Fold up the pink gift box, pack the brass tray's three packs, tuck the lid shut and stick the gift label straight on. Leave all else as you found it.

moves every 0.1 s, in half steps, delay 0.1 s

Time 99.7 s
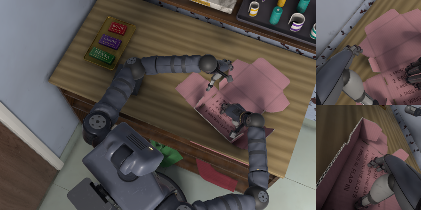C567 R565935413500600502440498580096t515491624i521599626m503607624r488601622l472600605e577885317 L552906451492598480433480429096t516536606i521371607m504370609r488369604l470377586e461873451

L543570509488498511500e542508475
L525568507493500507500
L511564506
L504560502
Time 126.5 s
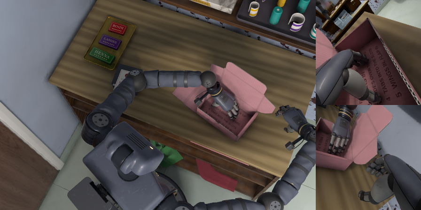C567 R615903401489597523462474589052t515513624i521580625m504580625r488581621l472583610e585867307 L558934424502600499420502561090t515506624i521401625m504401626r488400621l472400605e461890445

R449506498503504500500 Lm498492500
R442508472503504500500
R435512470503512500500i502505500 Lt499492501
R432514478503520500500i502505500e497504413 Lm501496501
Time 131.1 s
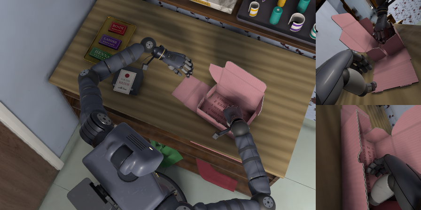C567 R566934413519598507472498596053t514511624i521578625m504580625r488581621l472583610e581880309 L514921467543588480420547537031t515476624i521430626m504430625r488430622l472427609e409891448

hold
Rt504508500i502511500 L496522496500496500500
L481548485500488500500
L481558485499486501500
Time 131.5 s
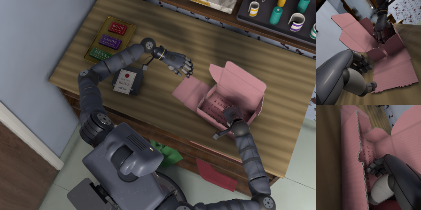C567 R566934412518598508472498596052t515512624i521579625m504580625r488581621l472583610e581880309 L513922466543588481420547537031t515476624i521430626m504430625r488430622l472427609e408892448

Rt503508500i501511500 L496552493
L510534496
L519518494
L525508488e510500505
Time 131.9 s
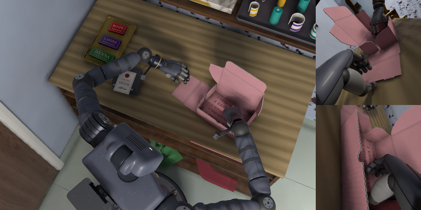C567 R566934412519598507472498596052t515513624i521579625m504580625r488581621l472583610e581880309 L511932463544588483418547531031t515476624i521430626m504430625r488430622l472427609e403895444

Ri500511501 L529506484
L530506486
Rt504508500 L530510486
L525508488t503492500
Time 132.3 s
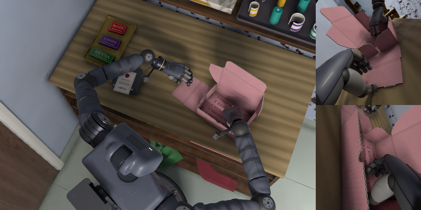C567 R566934412519598508472498596052t514513624i521579625m504580625r488581621l472583610e581880309 L514931460544588484417547531038t513483625i521430626m504430625r488430622l472427609e405894445

Ri502513500 L519502494t505488499
R507546499t505509500 L517490495t507484499
L516476497t508480498
R504546499 L516464494t509476498
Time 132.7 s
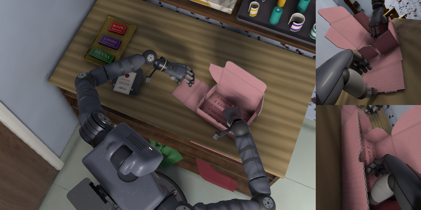C567 R566934412519598508472498596052t515513624i521579625m504580625r488581621l472583610e581880309 L516929459543589485417546532045t510490625i521430626m504430625r488430622l472427609e405894446

Ri501513500 L523460490t509474497
L531462483t510472496
Rt505509500i501513500 L535468479t510471495
Ri502514500 L507486502t510471494
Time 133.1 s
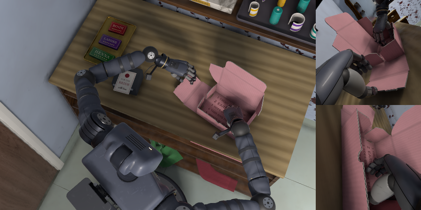C567 R566934412519598507472498596052t514513624i521579625m504580625r488581621l472583610e581880309 L518920457543589485417546532041t512486625i521430626m504430625r488430622l472427609e406890448

L461514541t508478494e469488496
L449548554t499503501
Ri501508500 L473588533t495515504
R504546502i501507500 L497584511t494517505
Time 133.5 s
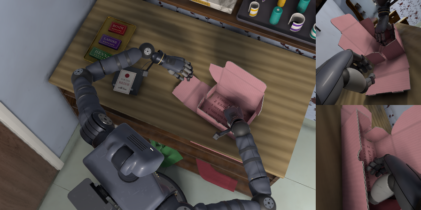C567 R566934412519598507472498596053t515514624i522584625m504580625r488581621l472583610e581880309 L512921462544588484417547532014t521459620i521430626m504430625r488430622l472427609e402889447

R504546502t505507500i501506500 L504542507
Lt498505501
Rt504508500i500506500
Ri500505501
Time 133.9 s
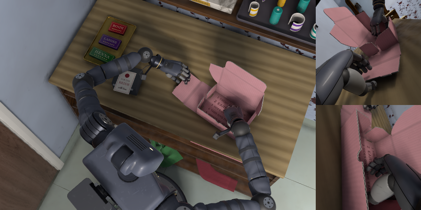C567 R566934412519598507472498596054t515513624i521583625m504580625r488581621l472583610e581880309 L511931463544588483418547531030t515475625i521430626m504430625r488430622l472427609e403893445

R504546499 L507506505
Ri501505501 L513504499
Ri501505500 L530502486
L544492477
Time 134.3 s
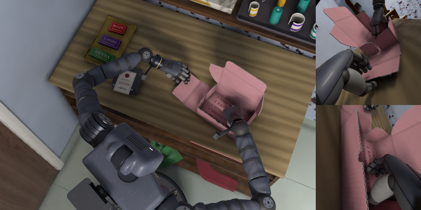C567 R566934413519598508472498596054t515512625i521582626m504580625r488581621l472583610e581880309 L512931462544588483418547531031t515476625i521430626m504430625r488430622l472427609e403894445

Ri501504500 L541466479
Rt505510500 L532442482
L529434476e505470517
Ri501503501 L531438469
